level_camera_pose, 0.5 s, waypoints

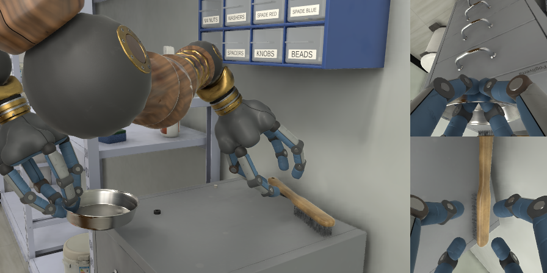R 151 253 814, 57 81 15, 74 -42 -53, 61, tips 0 -40 179, 40 0 179, 0 40 179, -40 0 179. L -253 283 713, 43 90 0, -67 32 67, 4, tips 0 12 178, 10 1 179, -1 -11 179, -10 0 179. Camera 350, 0 21 98, 100 -1 0
R538563453557581515574458447061t500500500i500500500m500500500r500500500 L437571428543590500433532567004t500500500i500500500m500500500r500500500

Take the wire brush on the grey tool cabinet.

R536564480556581516574458448061 L422585428541591498432532566000t500476484i467496477m503535474r535501473
